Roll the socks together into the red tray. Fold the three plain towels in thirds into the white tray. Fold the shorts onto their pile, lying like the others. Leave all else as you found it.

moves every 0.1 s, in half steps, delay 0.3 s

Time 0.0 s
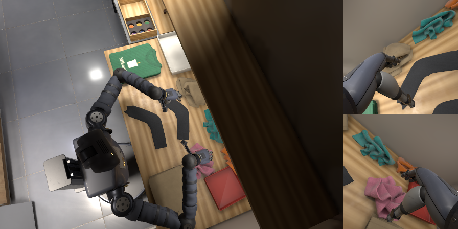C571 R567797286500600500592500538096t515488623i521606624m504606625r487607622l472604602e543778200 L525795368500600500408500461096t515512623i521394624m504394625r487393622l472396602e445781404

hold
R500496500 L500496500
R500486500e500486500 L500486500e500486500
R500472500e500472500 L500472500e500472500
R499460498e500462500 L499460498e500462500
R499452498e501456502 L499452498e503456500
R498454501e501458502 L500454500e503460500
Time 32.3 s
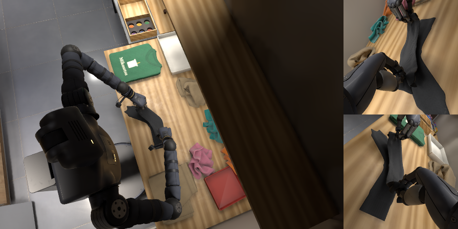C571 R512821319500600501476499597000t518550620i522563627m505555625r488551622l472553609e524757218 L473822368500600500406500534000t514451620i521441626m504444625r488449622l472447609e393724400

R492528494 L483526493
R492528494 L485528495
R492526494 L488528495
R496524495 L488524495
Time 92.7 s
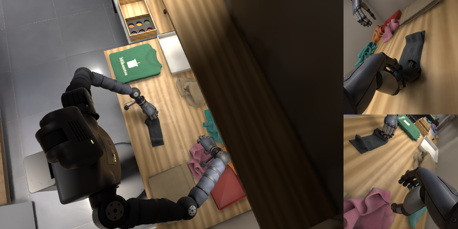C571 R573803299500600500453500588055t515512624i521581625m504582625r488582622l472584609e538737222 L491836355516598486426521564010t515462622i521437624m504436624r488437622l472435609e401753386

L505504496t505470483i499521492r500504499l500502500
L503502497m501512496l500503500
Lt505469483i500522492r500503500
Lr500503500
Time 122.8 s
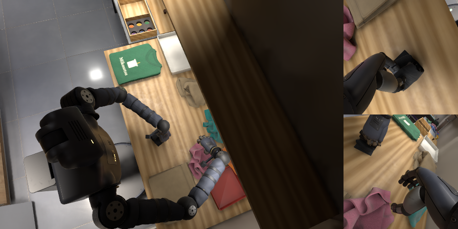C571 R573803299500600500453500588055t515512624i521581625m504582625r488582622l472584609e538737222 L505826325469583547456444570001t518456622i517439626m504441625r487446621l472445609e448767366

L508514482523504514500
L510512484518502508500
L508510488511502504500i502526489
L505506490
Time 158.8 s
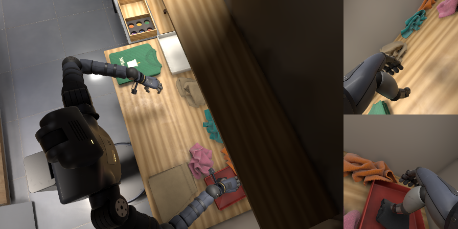C571 R614812252525596515594472518062t516511625i521587626m504588625r488589622l473590609e517756192 L495801389508600499400508504050t515486624i521421625m504421625r487421622l472419610e390738392

R540506500524510495500t500502500i500496500m500495500r500495500l500497500
R538504498524510495500t500506500i500491500m500491500r500495500l500494500
R537504500523510493500t500509500i500495500m500495500r500495500
R533504501520508493500t500509500i500494500m500495500r500495500
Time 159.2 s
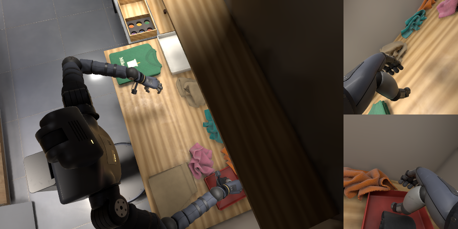C571 R624813253530590532595468503052t515514625i521580626m504581625r488580622l473581610e518757198 L495801389508600499400508504050t515486624i521421625m504421625r487421622l472419610e390738392

R524504500514506495500t500505500i500495500m500495500r500495500l500497500
R516502500510504496500t500505499m500498500r500495500l500495500
R508502501t501518495i500490497m500494498
Rt500501500i500499500m500498500
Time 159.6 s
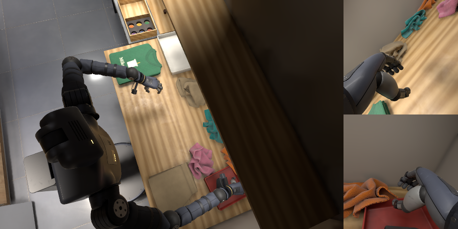C571 R631814254536582544593464491035t515522625i521573626m504573625r488574622l473576610e522757205 L495801389508600499400508504050t515486624i521421625m504421625r487421622l472419610e390738392

Rt500496501
R499500498
hold
hold
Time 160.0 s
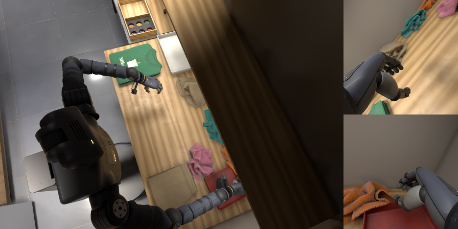C571 R633814254537580546592464489022t515531623i521567625m504569625r488570622l473572610e524755208 L495801389508600499400508504050t515486624i521421625m504421625r487421622l472419610e390738392

R500498500t500499500e495516491 Le498508501
Re492526485 L500498500e497512505
Re494530481 Le497512508
Re496530480 Le498510510
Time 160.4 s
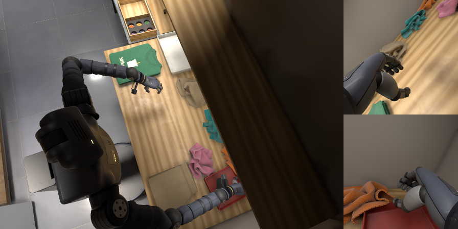C571 R633814254537580546592464489029t515525625i521569626m504569625r488570622l473572610e523755208 L495801389508600499400508504050t515486624i521421625m504421625r487421622l472419610e390738392

Re494534478 Le499514511
Re496536480 Le499514511
Re499534480 Le499514511
Re499532480 L499500498e499512511
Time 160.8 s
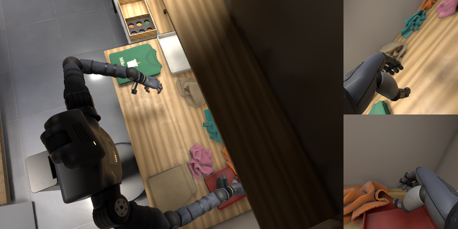C571 R633814254537581546592464489029t515524625i521569626m504569625r488570622l473572610e522762204 L495801389508600500400508504050t515486624i521421625m504421625r487421622l472419610e389741394

Re500530484 Le498512510
R500500500e499524487 Le499510508
Re501518489 L500500500e500508506
L500502500e501506504
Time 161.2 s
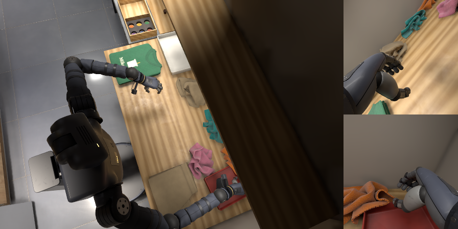C571 R633814254537581546593464489029t515524625i521569626m504569625r488570622l473572610e522769200 L495801389508600499400508504050t515486624i521421625m504421625r487421622l472419610e389744396

R500500500 Le501504502
hold
hold
R503504500
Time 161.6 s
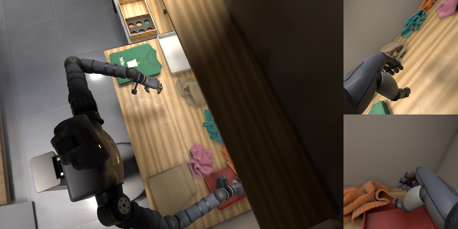C571 R633814254537581546593464489029t515524625i521569626m504569625r488570622l473572610e522773198 L495801389508600499400508504050t515486624i521421625m504421625r487421622l472419610e389746398

R506506500
R507510502
R511514504t500501500i500499500m500499500r500499500
R512518505500502500500
R512516505
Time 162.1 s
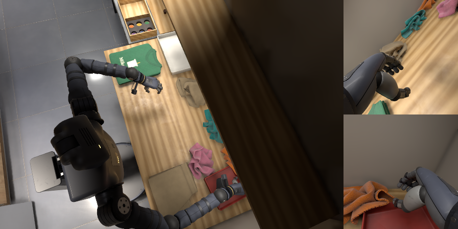C571 R634815254537580546592464489029t515524625i521569626m504569625r488570622l473572610e522773198 L495801389508600499400508504050t515486624i521421625m504421625r487421622l472419610e389746398

R512518505
R514518504
R512518505
R511518506
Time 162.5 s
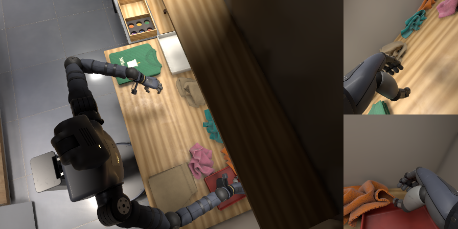C571 R636818255537580546592464488028t515525624i521568626m504568625r488569622l473572610e524773202 L495801389508600499400508504050t515486624i521421625m504421625r487421622l472419610e389746398

R509518511
R509518511
R508516509
R505516509
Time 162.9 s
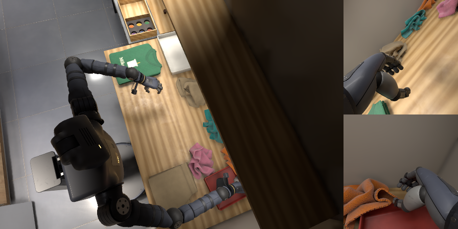C571 R639822256538580546592464488028t515525624i521568626m504568625r488569622l473572610e527771207 L495801389508600499400508504050t515486624i521421625m504421625r487421622l472419610e389746398

R505512506
R504512505t499498500
hold
Rt498495501
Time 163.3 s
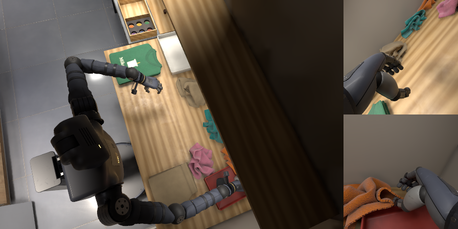C571 R640825258538580546592463488026t516527624i521568626m504568625r488569622l473572610e530769212 L495801389508600499400508504050t515486624i521421625m504421625r487421622l472419610e389746398

hold
Rt497494501
Rt498499501i500497500m500497500r500496500l500496500
Rt499507498i500494498m500497499r500493500l500492500
R499504498t501519494i500488497m500494498r500493500
R500502500t503530488i500484495m500491497r500495500l500495500
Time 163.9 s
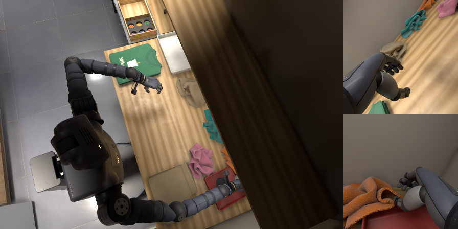C571 R641826259538580546592463488025t516528624i521568626m504568625r488569622l473572610e531768214 L495801389508600499400508504050t515486624i521421625m504421625r487421622l472419610e389746398

Rt504532484i499483494m500490497
R500498500t498486504i500506502m500501502r500501500l500501500
Rt499499501i500498500m500501501r500497500l500497500
Rt501512495i500490497m501496499r500496500l500496500
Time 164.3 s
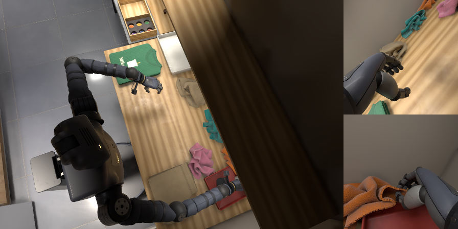C571 R641826259538580546592464488005t516541621i521559623m504563624r488562622l472564610e531768214 L495801389508600499400508504050t515486624i521421625m504421625r487421622l472419610e389746398

Rt503524489i500485495m501493497
Rm500493497r500497500l500497499
Rt503525487i499485494m500493497
Rt504529484i499482493m500492497
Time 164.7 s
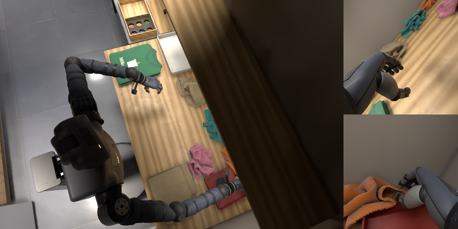C571 R641826259538580546592464488002t516542621i520558624m504560624r488559622l472561610e531768214 L495801389508600499400508504050t515486624i521421625m504421625r487421622l472419610e389746398

R498500501t504530483i499481492m500491497r500499500l500499500
Rt504530482i499480491m500490496r500498500l500498500
R498502501t504531482i498479491r500497500l500497500
R498502501t505531481m501491496
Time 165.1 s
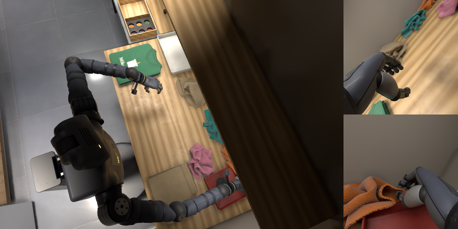C571 R641826259538580546592463488000t516544621i521558624m504558624r488556622l472558609e531768214 L495801389508600499400508504050t515486624i521421625m504421625r487421622l472419610e389746398

R498502501i500478490
R498504501t502529482i492478490m501492497r500498500l500498500
R498504501
Rt504525485i497478491m502493498l501499500
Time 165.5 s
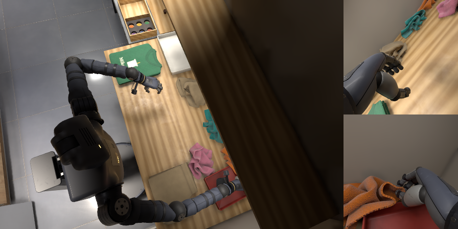C571 R641826259538580546592463488000t518547621i527558625m503554623r488553622l472555609e530769214 L495801389508600499400508504050t515486624i521421625m504421625r487421622l472419610e389746398

Rt503527484i494478490m502492497l501498500
Rt503529482i492477490m501491496r500499500
R498502501
Rl500498499
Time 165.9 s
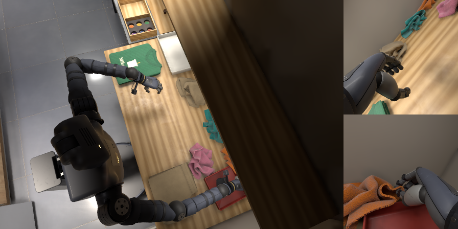C571 R641827259538580546592463488000t518548620i527557625m503554623r488551622l472554609e530769215 L495801389508600499400508504050t515486624i521421625m504421625r487421622l472419610e389746398

Rt504529481i494476489m501490496
Rr500499500
hold
Rt504530481
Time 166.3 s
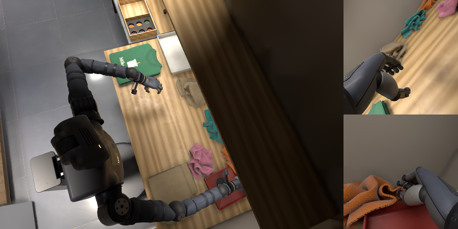C571 R640827260538581546592463489000t517548621i525557626m503553624r488550622l473554609e530769215 L495801389508600499400508504050t515486624i521421625m504421625r487421622l472419610e389746398

hold
hold
Ri495475488
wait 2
R500492500497498500500
R498480501494496500500
R497466503490496501500t505528483i498475489
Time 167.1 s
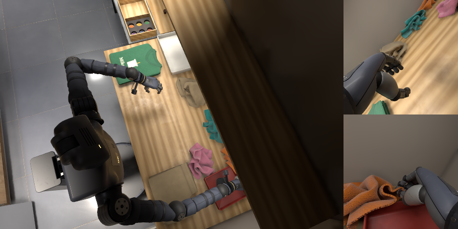C571 R640827260538581546592463489000t515549621i521558626m502553624r488550622l473554609e530769215 L495801389508600499400508504050t515486624i521421625m504421625r487421622l472419610e389746398

R495454507487494501500t504522487i498479491m502493497
R491446511486490499500t503515492i498483493m502495498
R488444513485488498500t502512494i497485494m502496498l500501500
R485448516485490498500t501511496i496487495
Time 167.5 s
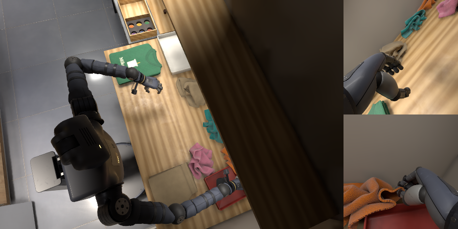C571 R640822260536583542593463493000t515549621i522558626m502553624r488550622l473552608e530769212 L495801389508600499400508504050t515486624i521421625m504421625r487421622l472419610e389746398

R482450519485490498500m501496499
R477452523485490498500t501513494i497485494m501495498e503486473
R473452527485490495500t502517491i497482493m501494497r500499500e503486476
R471458528486490493500t502521488i496479491m501492496e498494483
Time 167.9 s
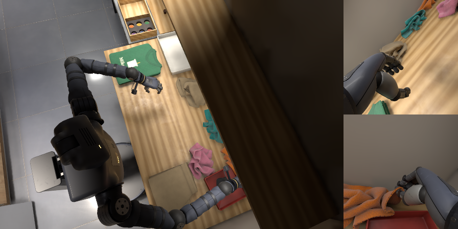C571 R637811263535587535592462505000t516548621i523558626m503553625r488550622l473553608e529768205 L495801389508600499400508504050t515486624i521421625m504421625r487421622l472419610e389746398

R473466527489490494500t503524486i496477490m501491496
R477476523492492497500t503523487m501492496
R485484516495496497500t503516492i500481493m502494497
R492490507t501511495i498484494m501496498l500501500
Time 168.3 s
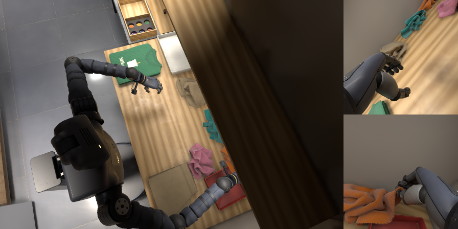C571 R631801268536589528590459516000t515549621i520559626m503553625r488549622l473553608e529765200 L495801389508600499400508504050t515486624i521421625m504421625r487421622l472419610e389746398

hold
hold
R500500500
Rl499501500
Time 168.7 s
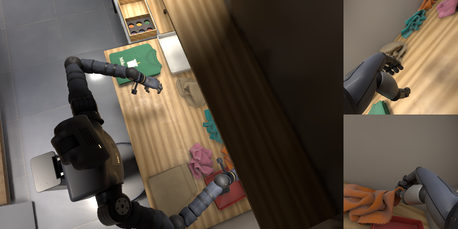C571 R628798271537589526588458519000t517548622i522559627m503553625r488549622l473554608e529766199 L495801389508600499400508504050t515486624i521421625m504421625r487421622l472419610e389746398

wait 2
R497494505499498498500
R495484512497496497500
R489468523498496494500
R482456531495494491500
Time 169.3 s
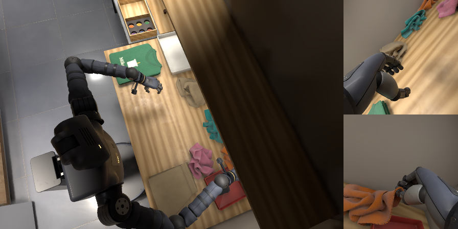C571 R628798271537589526588458519000t517548622i522559627m503553625r488549622l472555608e529766199 L495801389508600499400508504050t515486624i521421625m504421625r487421622l472419610e389746398

R478446538494492490500
R476440542495492488500
R473438545498492489500
R473438545498492489500
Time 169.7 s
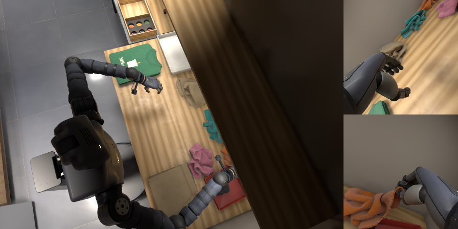C571 R626792275540588525586454523000t517548622i522559627m503553625r488549622l472555608e529765199 L495801389508600499400508504050t515486624i521421625m504421625r487421622l472419610e389746398

R473438545496492490500e512486508
R472438543498492489500e514484509
R472436541499492490500
R470438542501490492500
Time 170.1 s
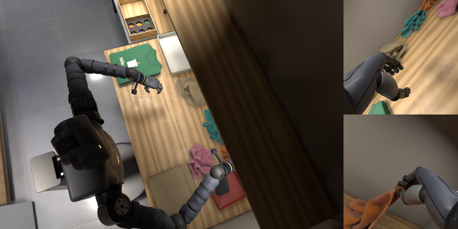C571 R621779284546585525580448529000t517548622i522559627m503553625r488549622l472555608e531764201 L495801389508600499400508504050t515486624i521421625m504421625r487421622l472419610e389746398

R470438542501490492500
R469440540502492490500
R469442538502492490500m501496498
R472446535501494492500
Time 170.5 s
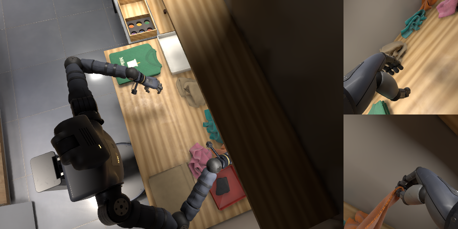C571 R615765294551582527574442535000t517548622i522559627m503553625r488549622l472555608e533761204 L495801389508600499400508504050t515486624i521421625m504421625r487421622l472419610e389746398

R478456527500494494500
R483468520502496496500
R491484511
hold
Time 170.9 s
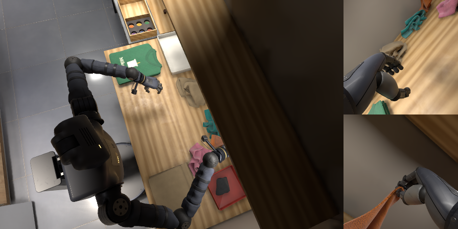C571 R608753302555578531568437538000t517548622i522559627m503553625r488549622l472555608e535759208 L495801389508600499400508504050t515486624i521421625m504421625r487421622l472419610e389746398

hold
hold
hold
hold
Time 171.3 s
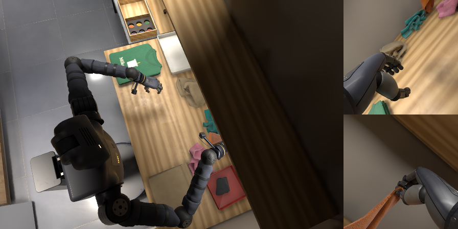C571 R606748305555577532566436539000t517548622i522559627m503553625r488549622l472555608e536758210 L495801389508600499400508504050t515486624i521421625m504421625r487421622l472419610e389746398

B495500500
B484500500
R496496498 B471500500
B458500500
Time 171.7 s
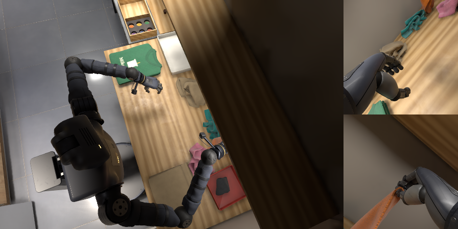C571 R606749305555577532566436539000t517548622i522559627m503553625r488549622l472555608e536758210 L495801389508600499400508504050t515486624i521421625m504421625r487421622l472419610e389746398

B448500500
B441500500
B438500500
B439500500
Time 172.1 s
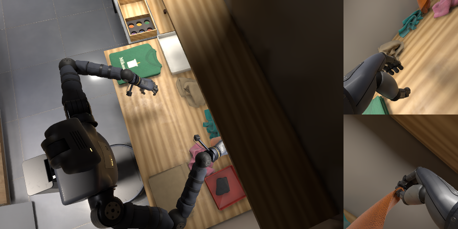C571 R599749302555577532566436539000t517548622i522559627m503553625r488549622l472555608e526758205 L488801386508600499400508504050t515486624i521421625m504421625r487421622l472419610e378746393

B444500500
B452500500
B462500500
B475500500
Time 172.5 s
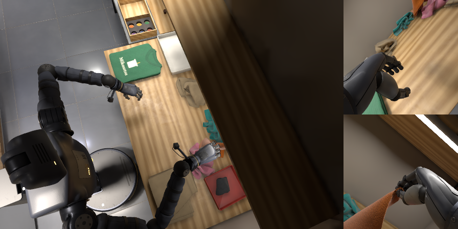C571 R571748290556577532566436539000t517548622i522559627m503553625r488549622l472555608e502758195 L461801374508600499400508504050t515486624i521421625m504421625r487421622l472419610e354746383

B489500500
hold
hold
hold
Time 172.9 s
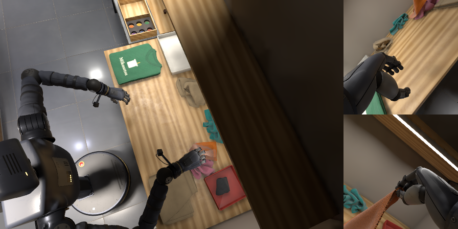C571 R556748284556576532566435539000t517548622i522559627m503553625r488549622l472555608e486758189 L446800368509600500400509504050t515486624i521421625m504421625r487421622l472419610e339746377

hold
hold
hold
hold
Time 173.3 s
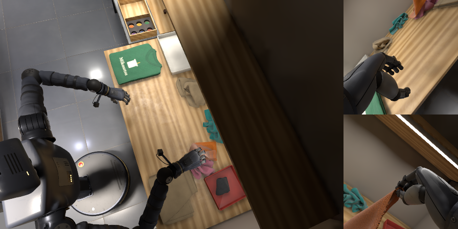C571 R556749284555577532566436539000t517548622i522559627m503553625r488549622l472555608e486758188 L446801368508600499400508504050t515486624i521421625m504421625r487421622l472419610e338746377

hold
hold
hold
hold
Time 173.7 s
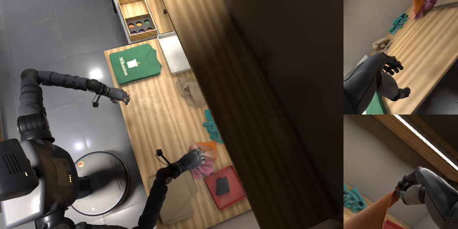C571 R556748284555577532566436539000t517548622i522559627m503553625r488549622l472555608e486758188 L445801368508600499400508504050t515486624i521421625m504421625r487421622l472419610e338746377

hold
hold
hold
hold
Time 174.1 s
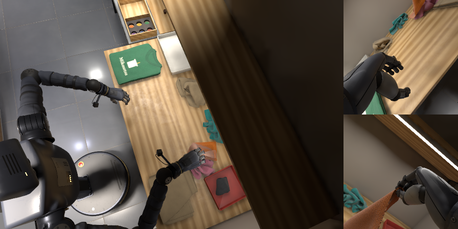C571 R555748284556577532566436539000t517548622i522559627m503553625r488549622l472555608e486758188 L445801367508600499400508504050t515486624i521421625m504421625r487421622l472419610e338746377

hold
hold
hold
hold
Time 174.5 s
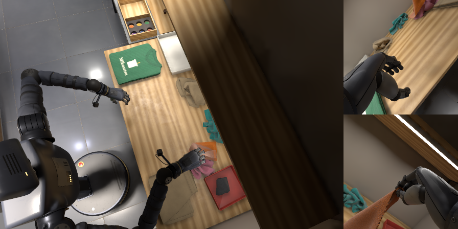C571 R556748284555577532566436539000t517548622i522559627m503553625r488549622l472555608e486758188 L445801367508600499400508504050t515486624i521421625m504421625r487421622l472419610e338746377

hold
hold
hold
hold
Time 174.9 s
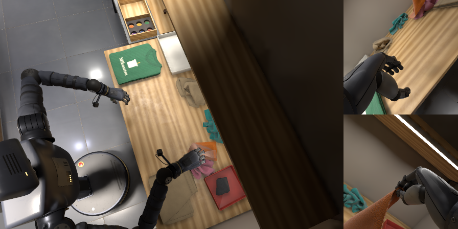C571 R556748284555577532566436539000t517548622i522559627m503553625r488549622l472555608e486758188 L445801368508600499400508504050t515486624i521421625m504421625r487421622l472419610e338746377

hold
hold
hold
hold
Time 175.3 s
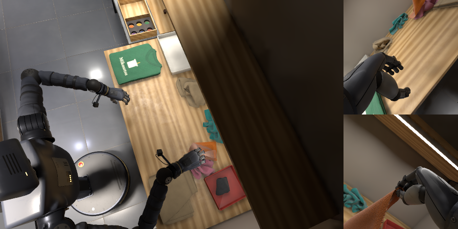C571 R556748284555577532566436539000t517548622i522559627m503553625r488549622l472555608e486758188 L445801368508600499400508504050t515486624i521421625m504421625r487421622l472419610e338746377

hold
hold
hold
hold
hold
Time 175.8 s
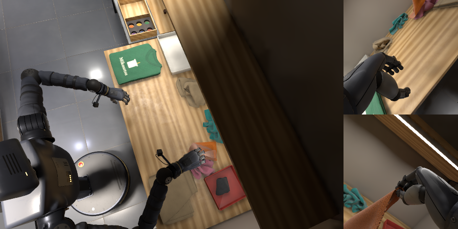C571 R556748284555577532566436539000t517548622i522559627m503553625r488549622l472555608e486758188 L445801367508600499400508504050t515486624i521421625m504421625r487421622l472419610e338746377

hold
hold
hold
hold
